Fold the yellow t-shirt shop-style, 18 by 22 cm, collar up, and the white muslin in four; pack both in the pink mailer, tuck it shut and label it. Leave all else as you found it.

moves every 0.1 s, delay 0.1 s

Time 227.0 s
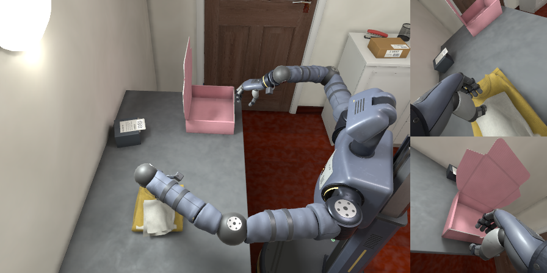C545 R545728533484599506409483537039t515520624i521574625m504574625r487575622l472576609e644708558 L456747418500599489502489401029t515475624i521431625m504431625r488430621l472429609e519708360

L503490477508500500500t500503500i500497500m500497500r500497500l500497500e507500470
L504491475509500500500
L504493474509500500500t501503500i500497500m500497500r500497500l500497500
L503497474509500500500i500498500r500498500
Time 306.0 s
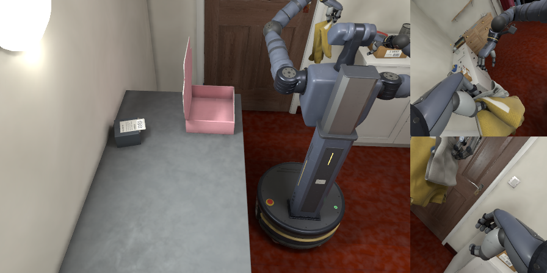C545 R722719642490591541479458588040t515519624i521574625m504575625r488575622l473578609e788709546 L670689657509600500400509504002t516467625i521450625m504450626r487453622l472451609e585689631

B508500500
B507500500
B506500500
B504500500
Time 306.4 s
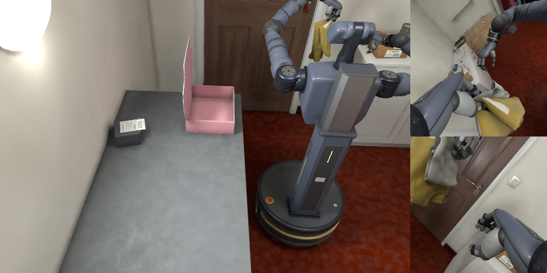C545 R723719645490591541479458588040t515519624i521574625m504575625r488575622l473578609e788709549 L670689660509600500400509504002t516467625i521450625m504450626r487453622l472451609e586689634

B503500500
hold
hold
B501500500
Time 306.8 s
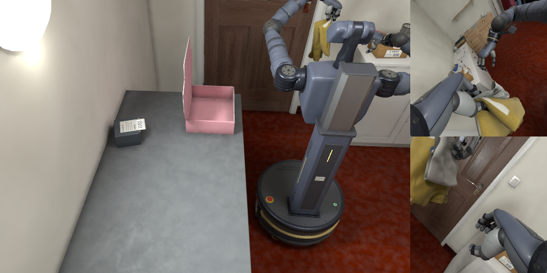C545 R723719646490591541479458588040t515519624i521574625m504575625r488575622l473578609e788709551 L670689661509600500400509504002t516467625i521450625m504450626r487453622l472451609e586689635

B503500500
B504500500
B505500500
B506500500
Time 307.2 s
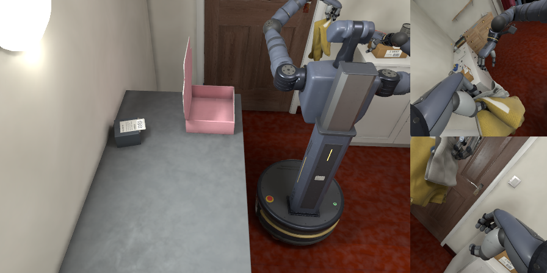C545 R723719647490591541479458588040t515519624i521574625m504575625r488575622l473578609e789709552 L670689663509600500400509504002t516467625i521450625m504450626r487453622l472451609e586689636

B507500500
B508500500
B509500500
B510500500
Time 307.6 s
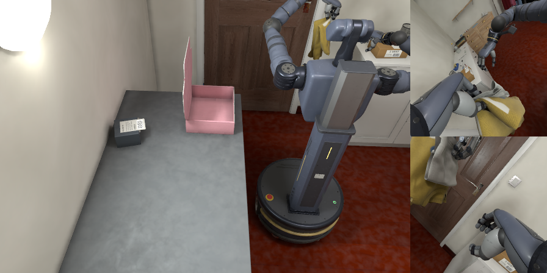C545 R723719650490591541479458588040t515519624i521574625m504575625r488575622l473578609e789709555 L671689666509600500400509504002t516467625i521450625m504450626r487453622l472451609e586689639

B510500500
B510500500
B510500500
B510500500
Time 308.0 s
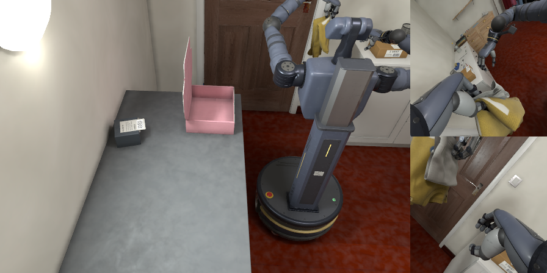C545 R723719655490591541479458588040t515519624i521574625m504575625r488575622l473578609e789709559 L671689670509600500400509504002t516467625i521450625m504450626r487453622l472451609e586689644

B510500500
B510500500
B509500500
B508500500
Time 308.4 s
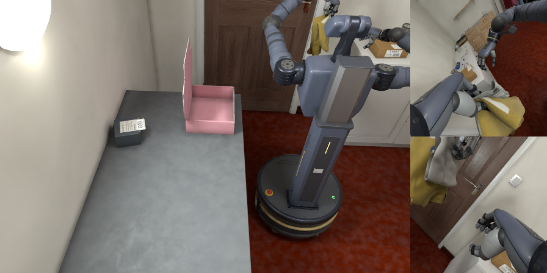C545 R724719659490591541479458588040t515519624i521574625m504575625r488575622l473578609e789709563 L671689675509600500400509504002t516467625i521450625m504450626r487453622l472451609e587689648

B507500500
B506500500
B505500500
B504500500
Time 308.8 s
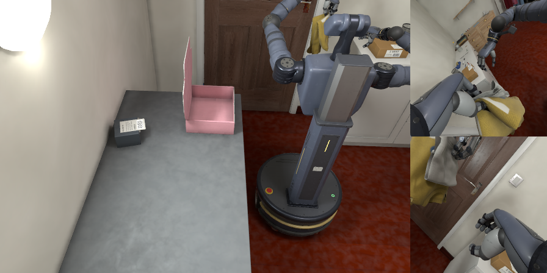C545 R724719662490591541479458588040t515519624i521574625m504575625r488575622l473578609e790709566 L672689678509600500400509504002t516467625i521450625m504450626r487453622l472451609e587689651

hold
hold
B501500500
B503500500
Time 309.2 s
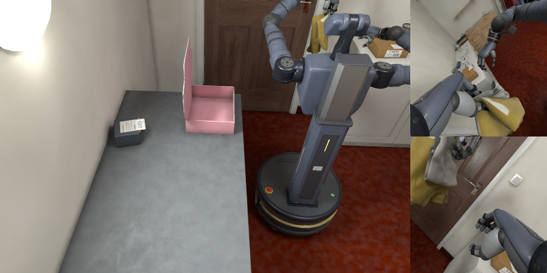C545 R724719663490591541479458588040t515519624i521574625m504575625r488575622l473578609e790709568 L672689678509600500400509504002t516467625i521450625m504450626r487453622l472451609e587689652

hold
B501500508
B500500523
L498499499 B500500542
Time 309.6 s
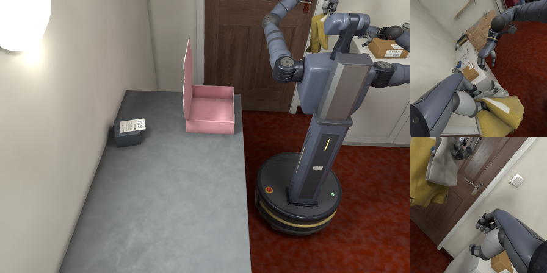C545 R723719665489591541477458588040t515519624i521574625m504575625r488575622l473578609e790709569 L670689680508600500400508502002t516467625i521450625m504450626r487453622l472451609e586689653

R497499501500499500500 B500500555
L497500501 B500500562
B500500560
R500500499 L500499499 B500500552
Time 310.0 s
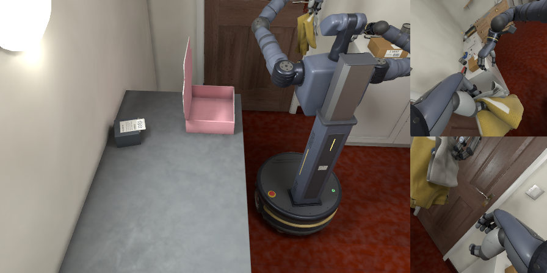C545 R702719676482591538462458583040t515519624i521574625m504575625r488575622l473578609e785709591 L648689681509600501401509485002t516467625i521450625m504450626r487453622l472451609e572689642

B500500538
B500500520
R502500500 L502500500
R503500499 B500500499
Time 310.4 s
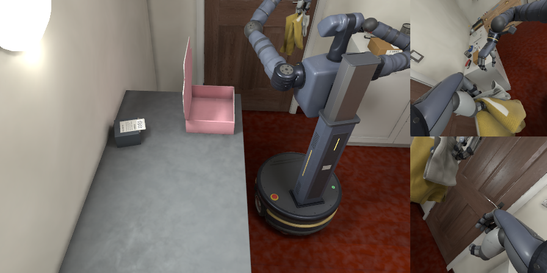C545 R689719680479591536454458578040t515519624i521574625m504575625r488575622l473578609e780709607 L635689680509600502403509476002t515467625i521450625m504450626r487453622l472451609e561689632

B500500500
B500500503
B500500505
B500500506
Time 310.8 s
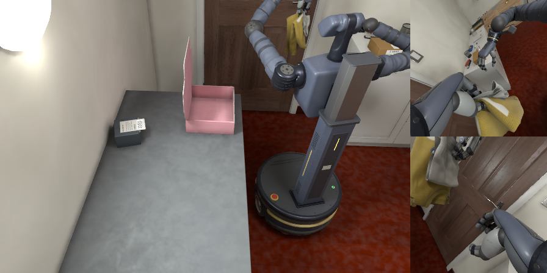C545 R690719680478591536454458578040t515519624i521574625m504575625r488575622l473578609e780709606 L635689680508600502403509476002t515467625i521450625m504450626r487453622l472451609e561689632

B500500506
B500500507
B500500509
B500500510
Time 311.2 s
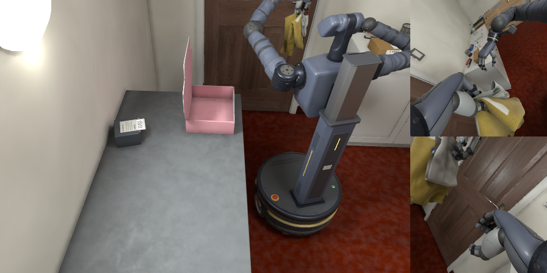C545 R687719681477591536453458577040t515519624i521574625m504575625r488575622l473578609e779709609 L632689680508600502404509474002t515467625i521450625m504450626r487453622l472451609e560689630

B500500510
B500500510
B500500511
B500500512
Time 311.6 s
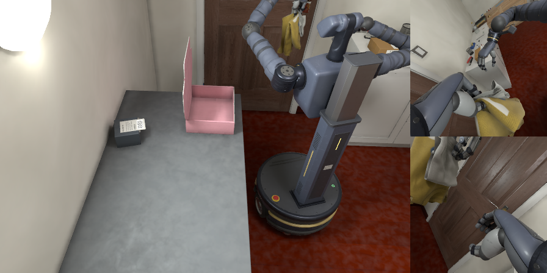C545 R683719682476591535450458576040t515519624i521574625m504575625r488575622l473578609e777709613 L628689679508600503405509471002t515467625i521450625m504450626r487453622l472451609e557689627

B500500513
B500500514
B500500515
B500500515
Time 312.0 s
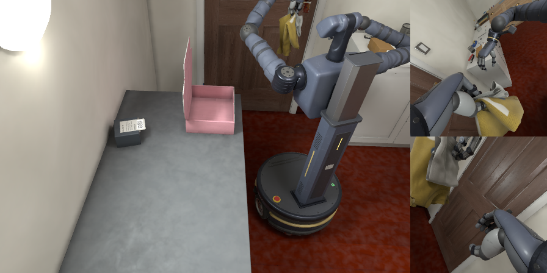C545 R678719683475591534447458574040t515519624i521574625m504575625r488575622l473578609e775709618 L623689678508600503406509467002t515467625i521450625m504450626r487453622l472451609e554689624

B500500516
B500500516
B500500516
B500500517
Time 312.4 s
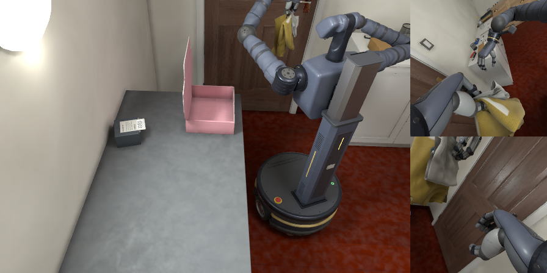C545 R671719684473591533444458571040t515519624i521574625m504575625r488575622l473578609e771709624 L617689677508600503408509462002t515467625i521450625m504449626r487453622l472451609e551689619

B500500517
B500500517
B500500518
B500500518
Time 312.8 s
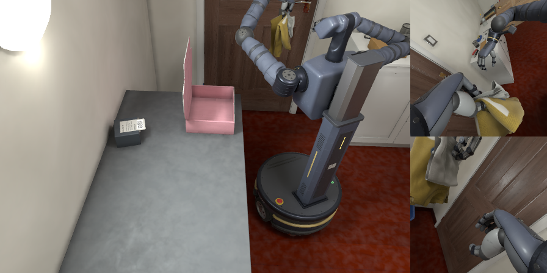C545 R664719685472591531440458568040t515519624i521574625m504575625r488575622l473578609e767709630 L610689675508600504410509458002t515467625i521450625m504449626r487453622l472451609e548689614

B500500518
B500500518
B500500518
B500500517
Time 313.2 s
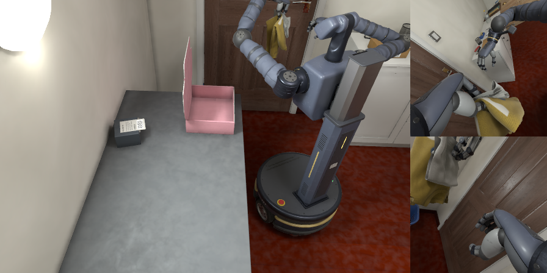C545 R657719686470591530436458564040t515519624i521574625m504575625r488575622l473578609e763709636 L604689673508600504412509453002t515467625i521450625m504449627r487453622l472451609e545689608

B500500517
B500500518
B500500518
B500500517
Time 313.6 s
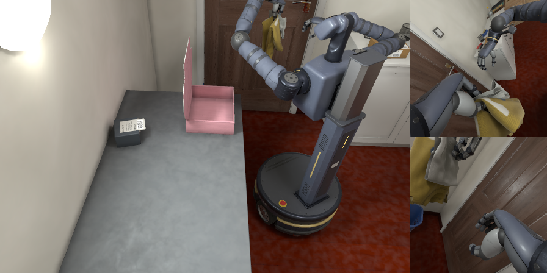C545 R650719686468591528433458561040t515519624i521574625m504575625r488575622l473578609e758709642 L597689670507600505415509448002t515467625i521450625m504449627r487453622l472451609e542689602

B500500516
B500500515
B500500515
B500500515
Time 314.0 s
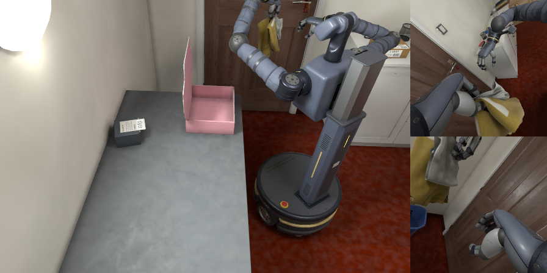C545 R643719686467591526430458558040t515519624i521574625m504575625r488575622l473578609e753709648 L592689667507600505418509444002t515467625i521450625m504449627r487453622l472451609e539689597

B500500515
B500500514
B500500513
B500500512
